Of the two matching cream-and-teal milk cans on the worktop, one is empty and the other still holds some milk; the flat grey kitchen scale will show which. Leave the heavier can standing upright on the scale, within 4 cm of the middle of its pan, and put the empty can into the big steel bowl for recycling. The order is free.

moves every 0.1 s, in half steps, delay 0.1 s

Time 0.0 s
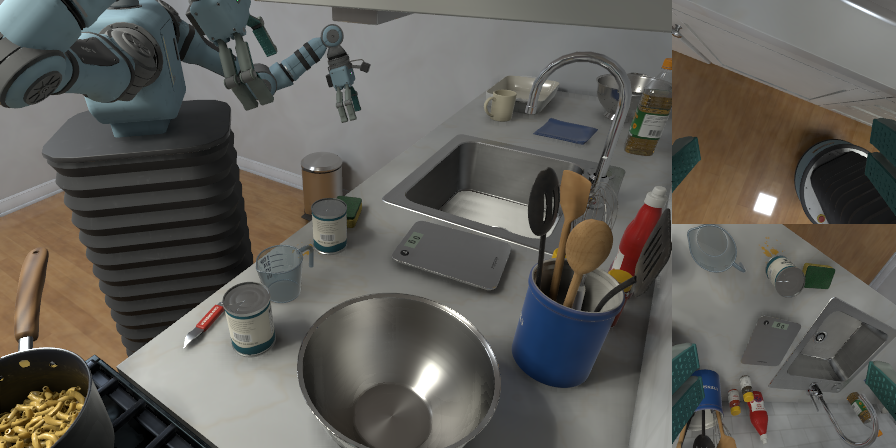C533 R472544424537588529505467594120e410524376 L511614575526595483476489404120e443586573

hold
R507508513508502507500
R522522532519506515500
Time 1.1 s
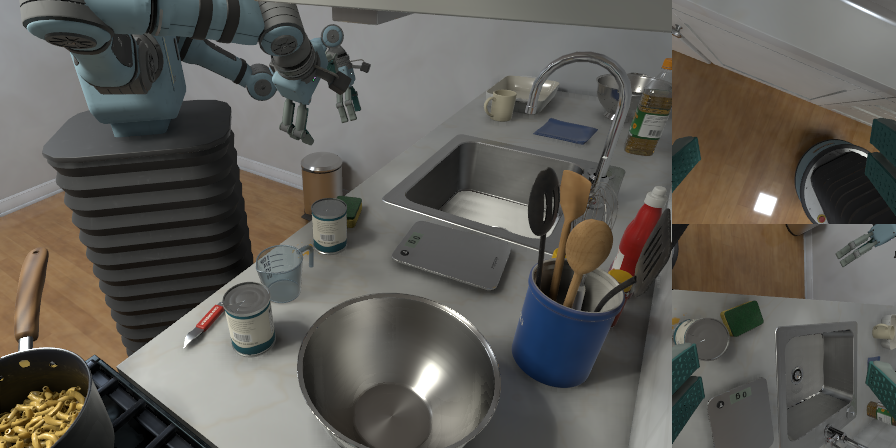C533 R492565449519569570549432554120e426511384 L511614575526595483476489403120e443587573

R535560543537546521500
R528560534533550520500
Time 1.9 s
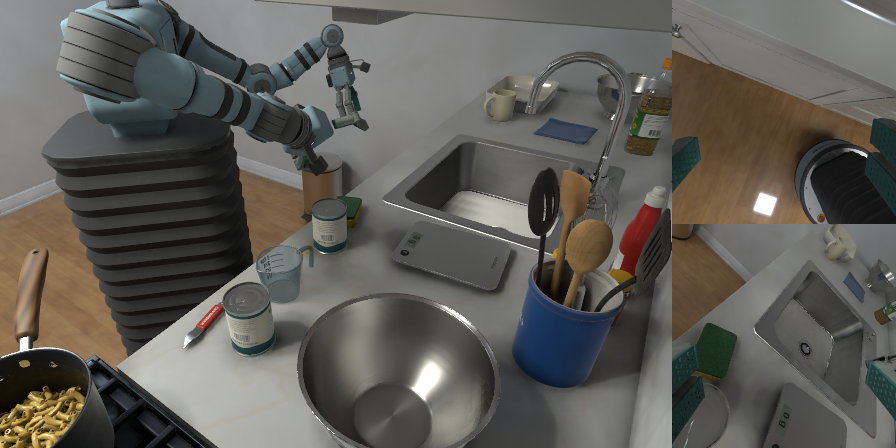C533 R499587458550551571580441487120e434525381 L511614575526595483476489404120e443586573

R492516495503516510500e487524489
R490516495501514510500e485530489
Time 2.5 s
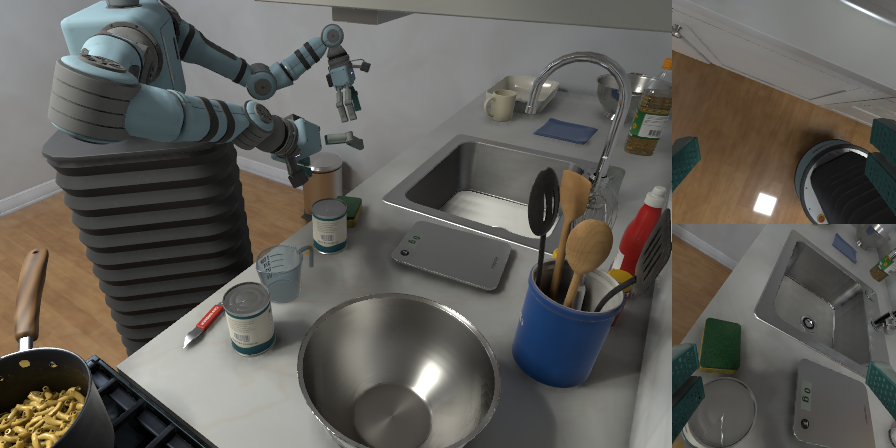C533 R496593455559554560580453464120e429536377 L511614575526595483476489404120e443586573

R477542482506536532500
R479544488506532534500
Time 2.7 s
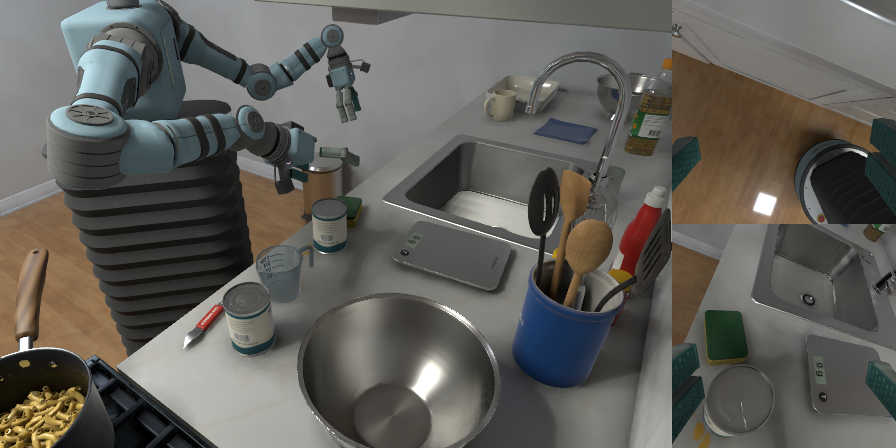C533 R494598452561560552579464450120e423550376 L511614575526595482476489404120e443586573

R489550485503532540500
R491554489503532548500
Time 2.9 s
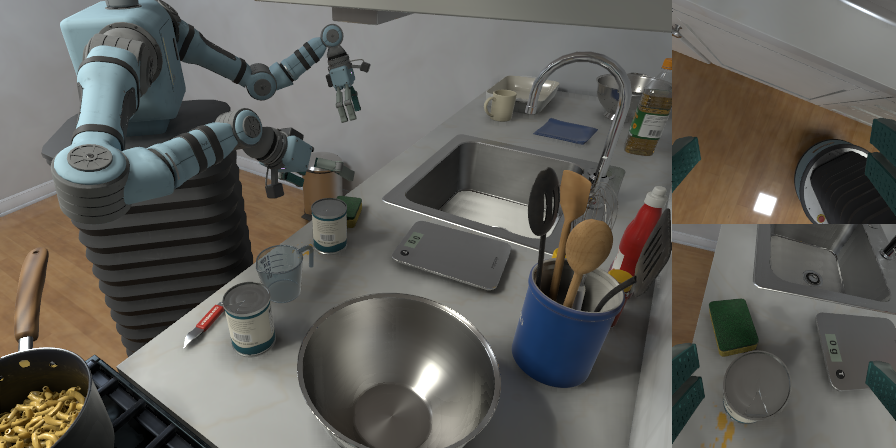C533 R492603451559566547576474441120e420563377 L511614575526595483476489404120e443586573

R490550499502524550500
R490540505503516542500
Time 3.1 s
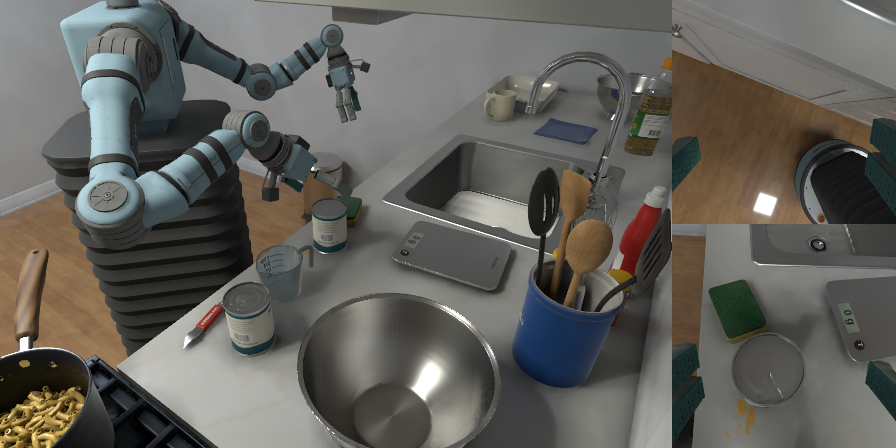C533 R491608450551575542573488432120e420578384 L511614575526595483476489404120e443586573

R494522506502508524500
R496506502499504510500
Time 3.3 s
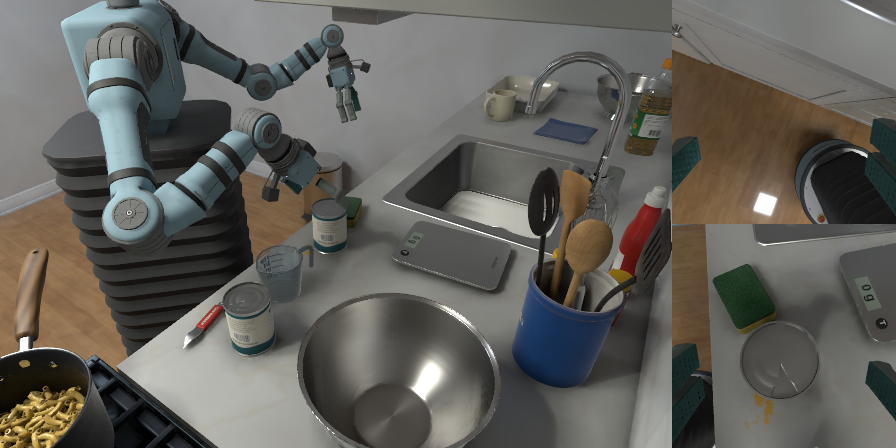C533 R490612451542581541571499429120e423588391 L511614575526595483476489404120e443587573

hold
hold
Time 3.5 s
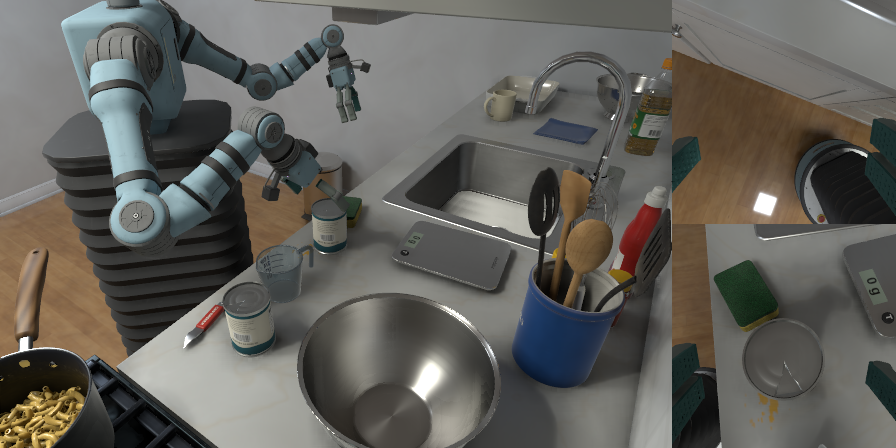C533 R490612451541582540570500429120e424590393 L511614575526595483476489404120e443586573

R506518502500500500490
R511536509
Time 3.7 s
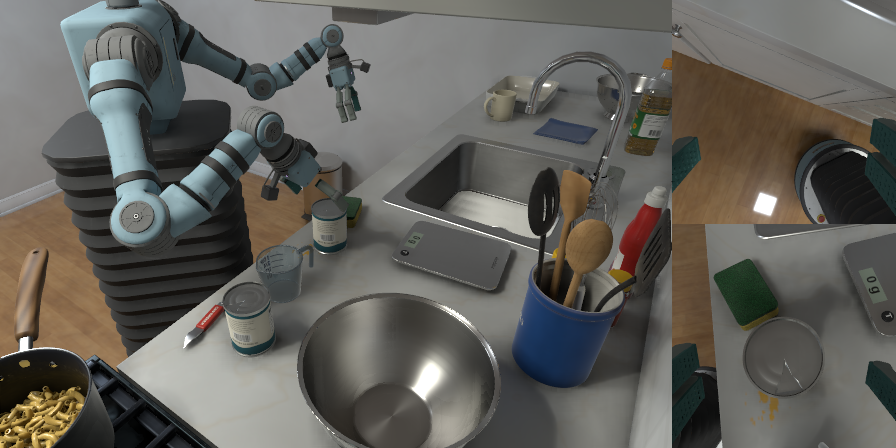C533 R490613451541582540570500429120e424590393 L511614575526595483476489404120e443586573

R515548511
R513550511
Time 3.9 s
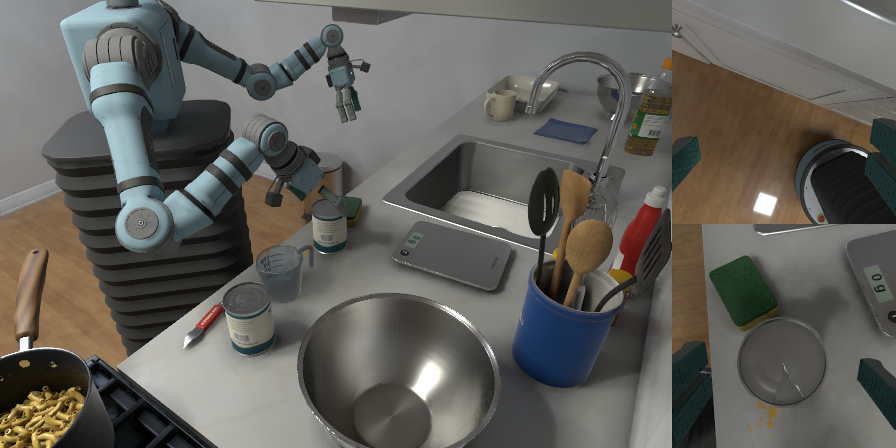C533 R492617452541582541570501429110e424594397 L511614575526595483476489404120e443586573

R511546509
R510536507
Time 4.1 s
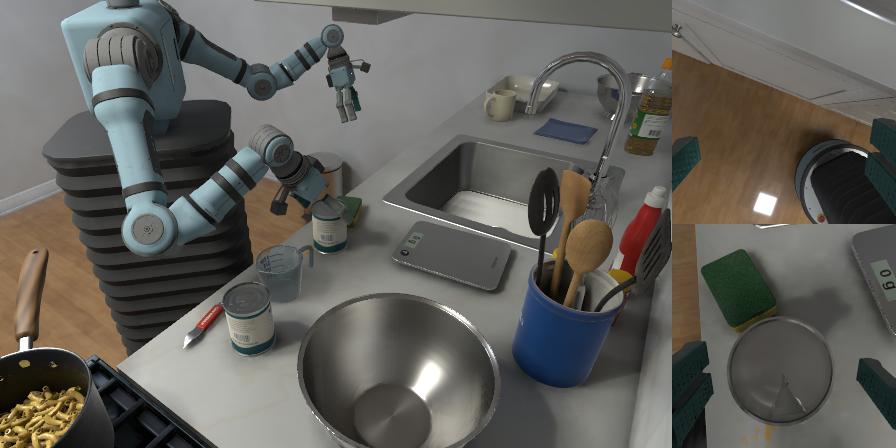C533 R493623454540582541570501429110e422599402 L511614575526595483476489404120e443586573

R506526504
R504516504
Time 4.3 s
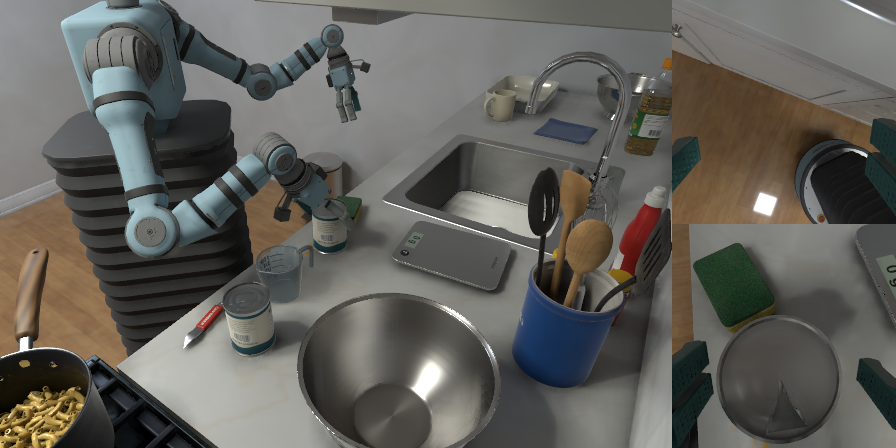C533 R494626454540582541570501429110e422602405 L511614575526595483476489404120e443586573

R502508502
hold
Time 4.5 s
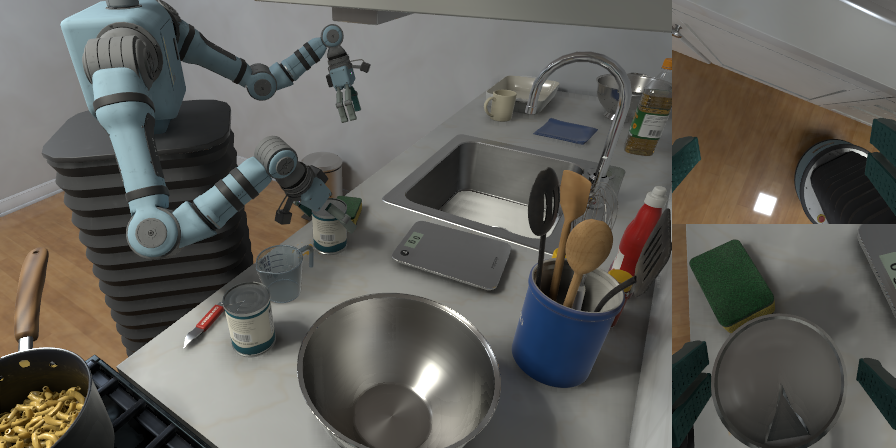C533 R494628455541582540570500429110e421604407 L511614575526595483476489404120e443586573

R500500500
hold
R500500500498500500460
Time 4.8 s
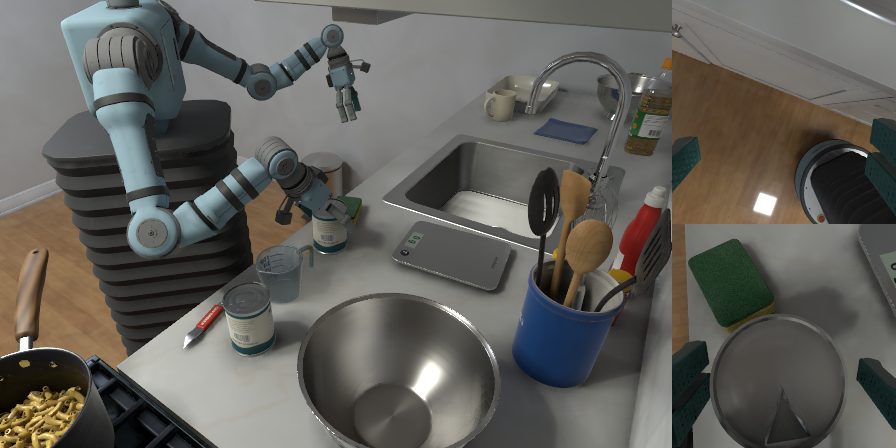C533 R494628455541582540570500429110e421604408 L511614575526595483476489404120e443586573

hold
hold
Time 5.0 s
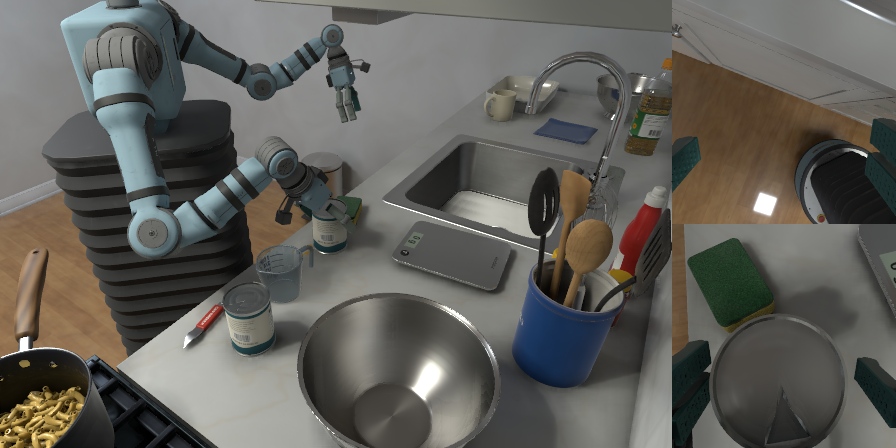C533 R494628455541582540570500429102e421604408 L511614575526595483476489404120e443586573

hold
hold
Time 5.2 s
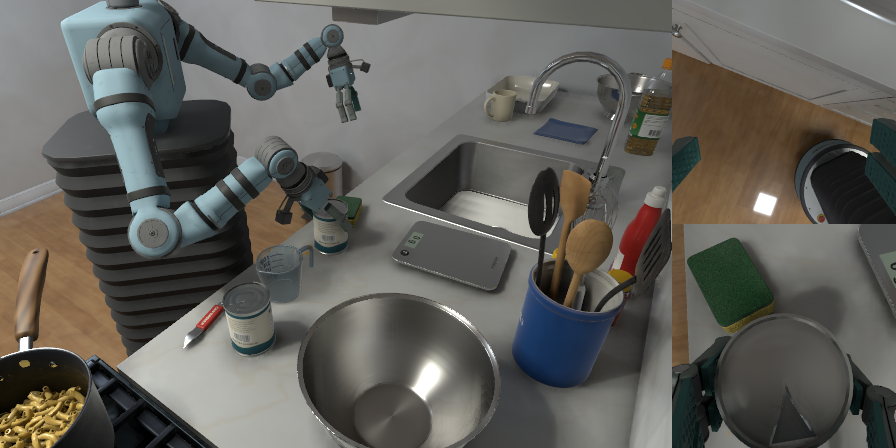C533 R494628455541582540570500429073e421604408 L511614575526595483476489404120e443586573

hold
R500496500
R508478499
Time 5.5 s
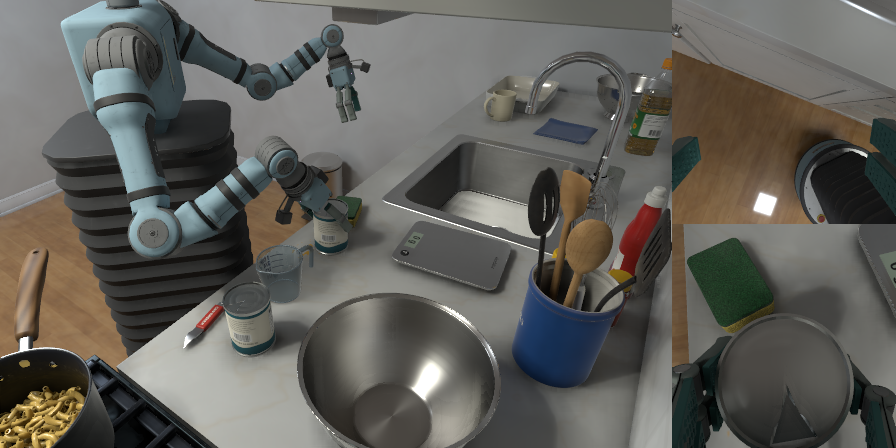C533 R495628455541582540570500429074e421604408 L511614575526595483476489404120e443586573

R518456495500504498500
R539440491500514498500
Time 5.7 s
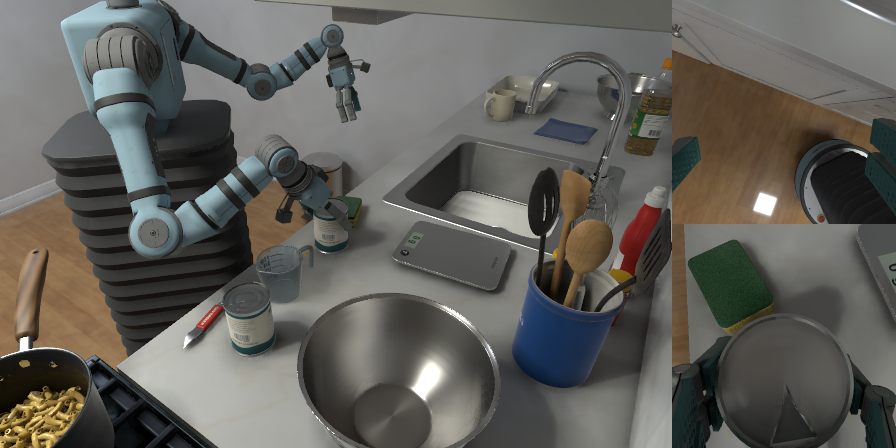C533 R495626455541582540570500429074e422604408 L511614575526595483476489404120e443586573

R557436486502522500500
R574444481500530500500
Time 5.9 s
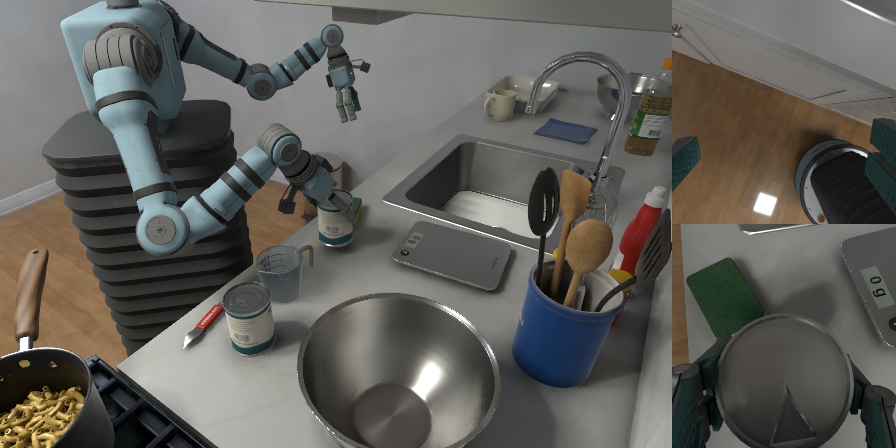C533 R499620454543582538567499426074e427602408 L511614575526595483476489404120e443586573

R582460480500536498500
R584474480500538498500
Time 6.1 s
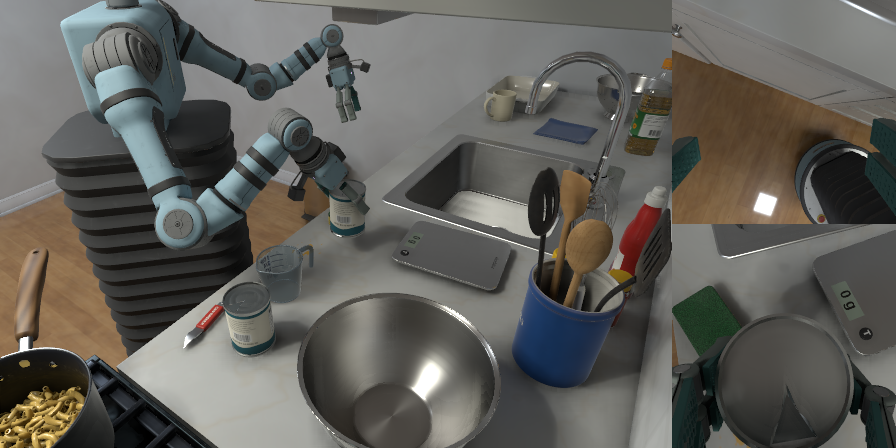C533 R506614452545582534559500420074e435600411 L511614575526595483476489404120e443586573

R582484480498538498500
R580490480498538496500
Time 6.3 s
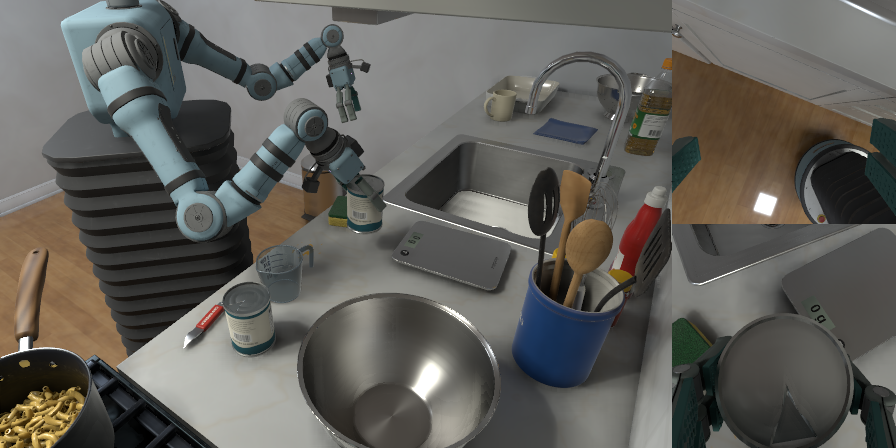C533 R515611450549582528548501412074e442600417 L511614575526595483476489404120e443587573

R580494478498538498500
R582498478498538498500
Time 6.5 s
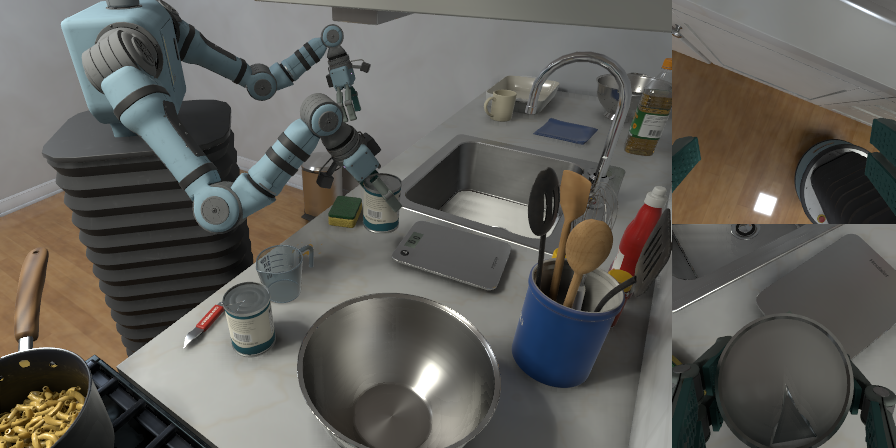C533 R524610448553582521536501407074e447599422 L511614575526595483476489404120e443587573

R586500478498538498500
R590500476496538496500
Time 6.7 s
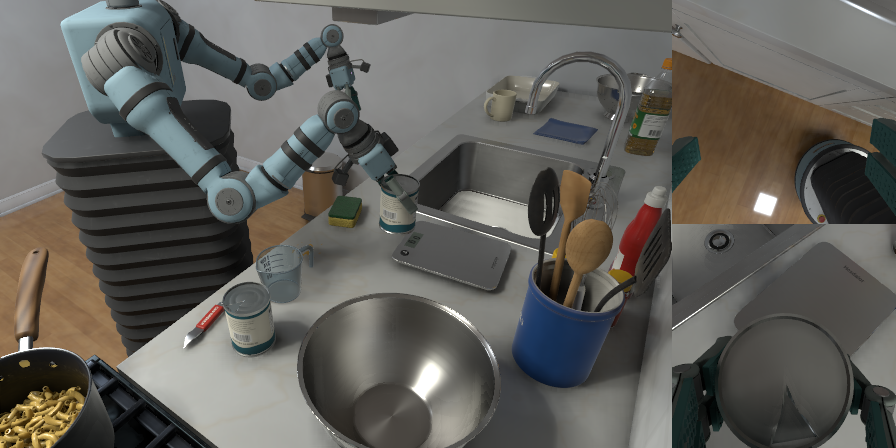C533 R533610445555583514523501403074e453597428 L511614575526595483476489404120e443587573

R588498476496534496500
R578498480498526496500
